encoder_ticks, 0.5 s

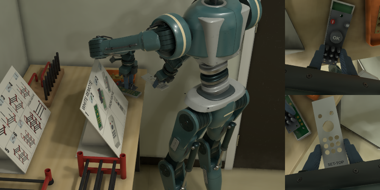R joints 41 11 -98 108 9 -94 96, 315 34 69, 51 2 -86, 5 -100 0, 51. L joints 69 35 -106 94 70 -65 89, 421 150 56, -1 0 -100, 38 -92 0, 35. Torso joints 482. Base. Camera -1093 1237 1272, 65 -51 -57, -61 -79 0
2514,2171,934,3271,2147,976,3144,51,2836,2442,848,3116,2841,1309,3055,35,482,0,0,2048

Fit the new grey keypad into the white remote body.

2515,2171,934,3272,2147,975,3144,41,2839,2436,834,3108,2841,1324,3058,32,482,0,0,2048
